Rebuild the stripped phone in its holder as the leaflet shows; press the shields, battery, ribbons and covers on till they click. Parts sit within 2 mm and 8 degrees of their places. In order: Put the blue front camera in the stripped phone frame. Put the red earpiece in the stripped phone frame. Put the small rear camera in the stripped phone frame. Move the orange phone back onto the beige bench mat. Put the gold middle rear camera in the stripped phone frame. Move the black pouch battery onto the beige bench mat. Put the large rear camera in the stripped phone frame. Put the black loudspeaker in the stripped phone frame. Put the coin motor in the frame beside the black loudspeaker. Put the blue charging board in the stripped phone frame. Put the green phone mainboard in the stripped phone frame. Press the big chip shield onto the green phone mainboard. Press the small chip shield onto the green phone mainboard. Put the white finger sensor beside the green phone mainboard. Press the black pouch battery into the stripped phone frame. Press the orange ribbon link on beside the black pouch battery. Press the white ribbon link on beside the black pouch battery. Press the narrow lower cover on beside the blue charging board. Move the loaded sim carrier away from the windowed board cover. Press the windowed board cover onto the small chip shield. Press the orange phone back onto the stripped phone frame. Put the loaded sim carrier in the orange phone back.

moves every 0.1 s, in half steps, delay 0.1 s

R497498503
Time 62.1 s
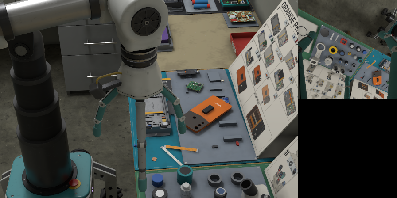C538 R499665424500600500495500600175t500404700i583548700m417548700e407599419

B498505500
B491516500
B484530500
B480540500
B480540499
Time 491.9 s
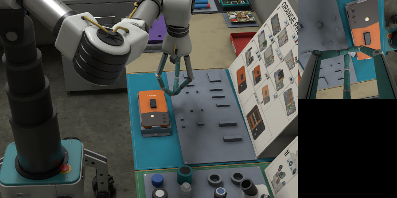C538 R521725546498600500428498569004t500496698i511503699m490504699e477640467

R449496467493614508500e465498467
R450498470492614506500
R451498468491614508500
R451498468488616508500
R452498469488616508500
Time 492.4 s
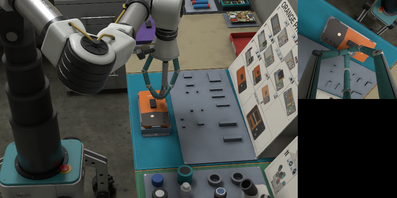C538 R510723539493600500499500600004t500496698i511503699m490504699e470640460

R450498470486616507500
R450498470486614507500
R447498467483614507500
R445504463483614507500e454490468
R442512463482612506500e452488467
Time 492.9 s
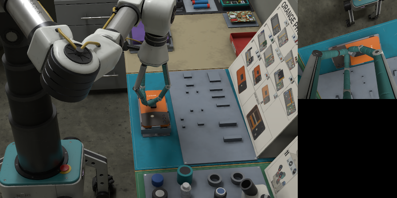C538 R498723531486599499577512563004t500496698i511503699m490504699e461641454

R452526469483596504500
R464538480486576504500
R479532490493548502500
R490520496
hold
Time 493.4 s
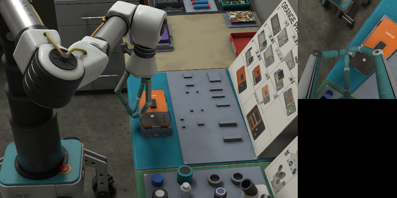C538 R491729526482598498598518512004t500496698i511503699m490504699e456641451

hold
R499498502
hold
R499498502499496502500
R500502500499492502500
R502504501500490500500
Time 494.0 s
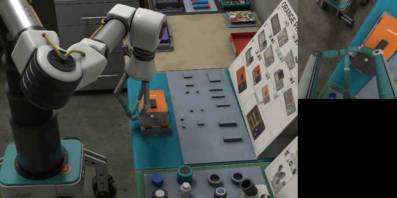C538 R491730525483598499598517509004t500496698i511503699m490504699e455641451

R504506501
R507504504
R507504504
R509504505
R509502502
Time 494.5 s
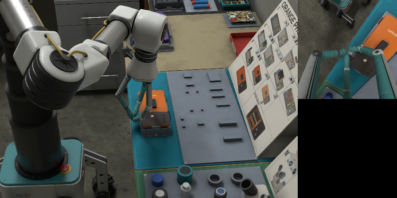C538 R492731525482598498598518513004t500496698i511503699m490504699e456642451

R507502501
R506500502
R505500504500500497500
R503498503500500494500
R500500503501500490500i490497497
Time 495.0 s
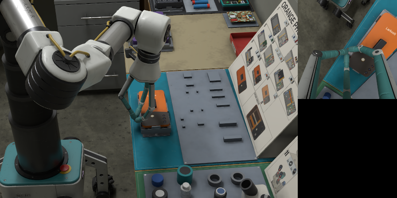C538 R494732526483598498598517513004t500497698i511503699m490503699e457643452

R499500502502500486500
R497502500502500483500
R499500502501500480500
R499500502502500483500
R499500502500500487500
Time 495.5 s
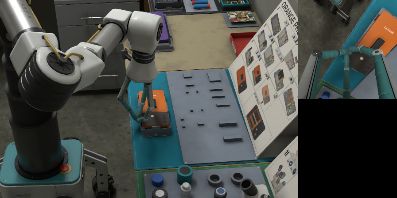C538 R495732526492600499599508513004t500497698i510503699m490503699e453642450

R500498503501500493500
hold
hold
hold
hold
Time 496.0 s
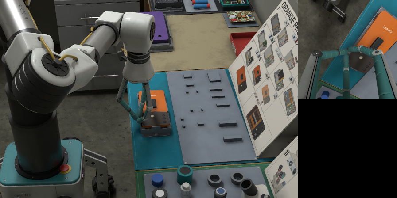C538 R495733526498600500599502513004t500496698i510503699m490502699e451642449

Re484518500
Re476532500
Re470542504
Re469544505
Re468548507
Re467550511
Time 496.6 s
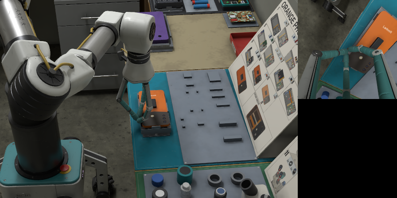C538 R495733526498600500599502513004t500496698i510503699m490502699e448648450

Re465552512
Re466554515
Re463558518
Re462560523
Re461564527
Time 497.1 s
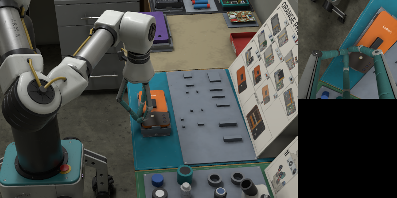C538 R495733526498600500599502513004t500496698i510503699m490502699e442660453

Re465558528
Rt500499500i493499498m507500498
R499498502t500493501i499502499m502504499
Rt500490501i502504500m498506500
Rt500491501i502505500
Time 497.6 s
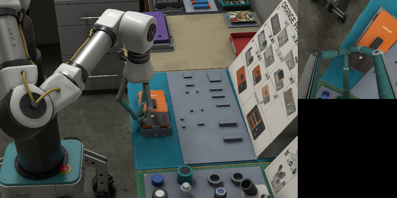C538 R495733526498600500599502513005t500494698i511503699m490501699e436670458

Rt500496501i502505501m497507501
Ri502505501m496507502
R499498502i503506501m496508502
Rm495509502
R496498502i503506501m495509502e496488489
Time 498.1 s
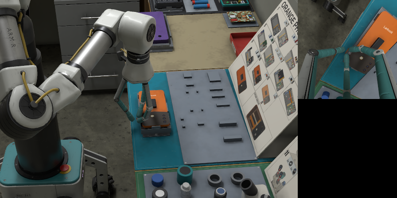C538 R494733526497600500599503513012t500486700i511505699m490504698e436670458

R496498502i503506502
R496498502m494509503
R496498502
R496498502i503504501m494508502
R494498500500500497500i503503501m494507502
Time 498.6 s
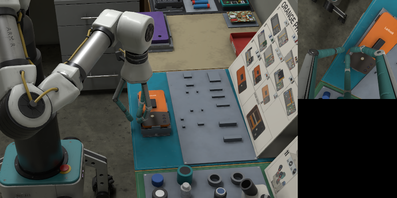C538 R493733526498600500599502513015t500486700i512509700m489507699e436669457

R490494499502500489500
R487490500501500480500i502501501m494506502
R487488500503500479500i500499500m494505502
R489492501503500481500i498497499m495503501e459486480
R490496502502500486500e464494487
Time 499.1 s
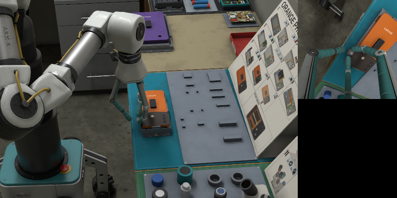C538 R493732525506600501599494513022t500486700i515510701m484512701e431667454

R493498505502498489500i498498499m503495499e462508499
R495496503502498489500m505495499e458516506
R495498503501500490500m505495499e452524509
R505494515502496486500e438566544
R514488523503494481500e412620601
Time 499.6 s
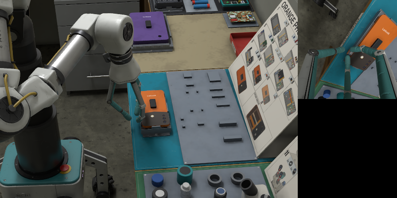C538 R492731526515599502598485513017t500486700i513508699m487508700e424669455

R505492512502498486500e380658661
R484502491499504489500e360652696
R472508481498506490500e362620700
R475506483499506486500e375590709
R481502491500504482500e392568732
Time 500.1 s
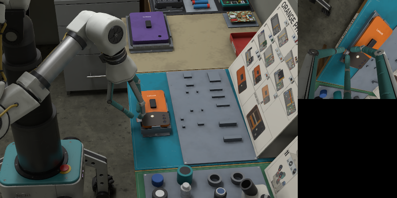C538 R493731527524597505596475514016t500486700i513508699m488507700e402696484

R487500497500502479500e413548763
R487502497499502480500e437522784
R487502497497502482500e467496780
R489504498e487484708
R492502501e499486618
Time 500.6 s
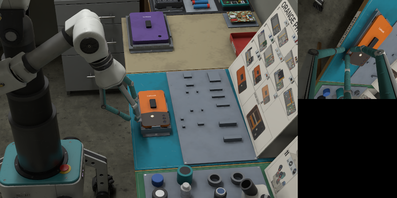C538 R491731525537593506592463512016t500486700i513508699m488507700e385705535

R496500502497500497500e500492545
Re500498513
hold
hold
hold
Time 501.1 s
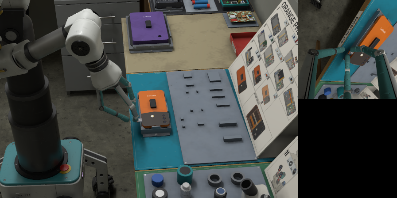C538 R490731525539592505591460512016t500486700i513508699m488507700e384703550

hold
R500498503
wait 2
R500498503t500505500i496498500m505497500
R500498503500500497500i496497500
Rt500505500i496497500m505497500
Rt500505500i496497500m505497500
R499498502t500505500i496498500m505497500
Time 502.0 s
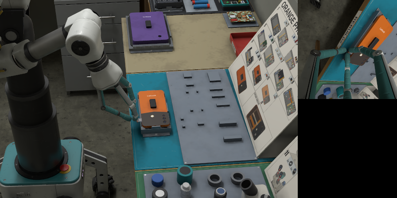C538 R490731525540591505591460512006t500491700i509505699m492504700e384703550

Rt500505500i496498500
Rt500501500i499499500m502498499
Rt500506497i493496497m508495496
Rt500506497i493496497
Rt500506498m508495497
Re503500505
R497500500
hold
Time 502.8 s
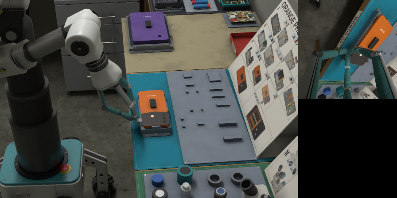C538 R490731525540591505591459512000t500495700i506503700m496503700e384703551

R497504500
R497508500502500501500e490502484
R499510502e488502474
R502508501e488504468
R503504503501500498500t500505498m507496497
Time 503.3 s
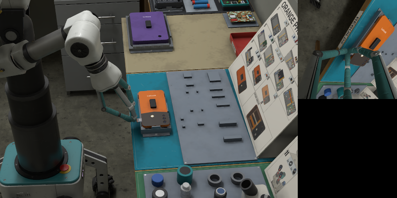C538 R490733525540592505591460512000t500495700i506503700m496503700e383703549

R506502502500500497500
R509500502500500497500
R510498504500500497500
R511496502501500496500
R511496502501500493500
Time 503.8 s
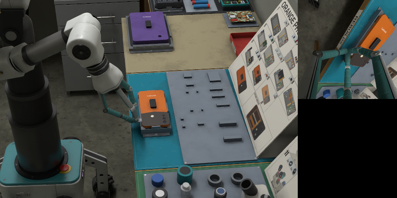C538 R492734525541591506590459511000t500495700i506503700m496503700e382703547

R511498502
R509500502500500494500
R506500502500500494500t500504498
hold
R502500504501500496500
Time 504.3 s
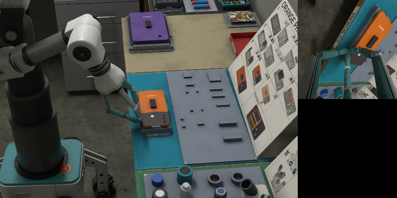C538 R494733525545589506589455511000t500495699i506503700m496503700e382703547

R503500503
Rm507497497
hold
Rm506498498
R500498503m506498498
hold
Rt500504498
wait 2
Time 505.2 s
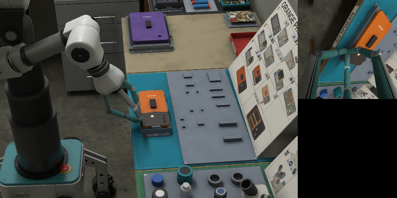C538 R494733525546588506588453511000t500494699i505502699m496502700e381702547

hold
R496498502t500500499i497499498m503501498
R493498502499500502500t500485501i510507501m488509501
R490492502499500504500t500469501i525515501m473518501
R489484501498500509500t500467501i529517501m469519501
R493470499498500514500i522513499m472518499
R498460499497500519500i514510499m477515499e583520511
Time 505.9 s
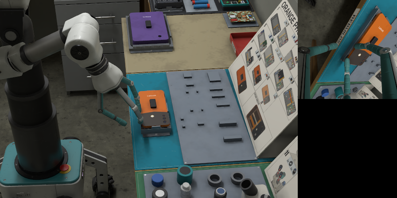C538 R493732526544590506589456511059t500460700i530517700m471517700e381702547

R500450500496500523500t500499499i504502499m495502499e609520523
R500446503497500521500i499500500m503497500e614518521
R500458503498500517500t500501500m506496501e584512509
hold
R499490502
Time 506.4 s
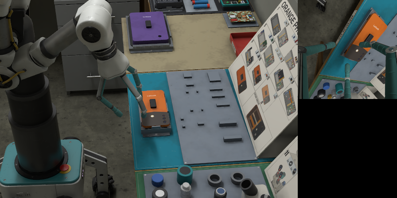C538 R492724525531595504594469512072t500458699i536521699m463522699e400706550

Rm501499500
hold
hold
R499494502
R499480502e495486485
R499462502e494468476
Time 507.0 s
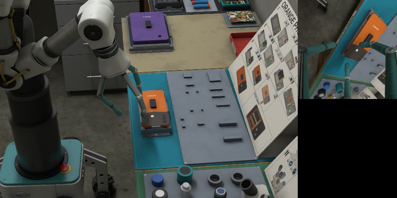C538 R492723525530595504595470512071t500458699i536521699m464521700e402706549

R499442502e494454471
R497432503e498448472
R499430502e498446472
R499436502e497444473
R499446502e488444474
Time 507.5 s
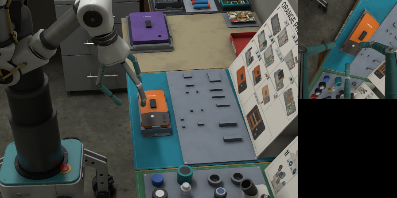C538 R492713525530595504594469512071t500458699i536521699m464521700e401698545

R497464503e484454476
Re484472481
hold
hold
hold
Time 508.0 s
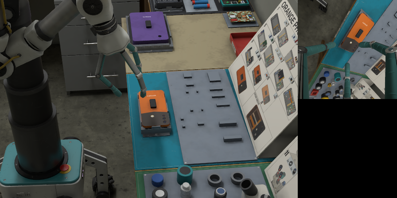C538 R492706525530595504595470512071t500458699i536521699m464521700e399690541

hold
hold
hold
hold
hold
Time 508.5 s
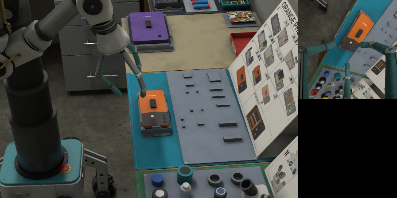C538 R492706525530595504594470512071t500458699i536521699m464521700e399690541

hold
hold
hold
hold
hold
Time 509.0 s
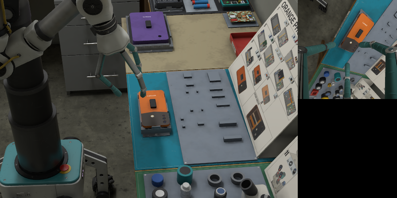C538 R492706525530595504594470512071t500458699i536521699m464521700e399690541

done
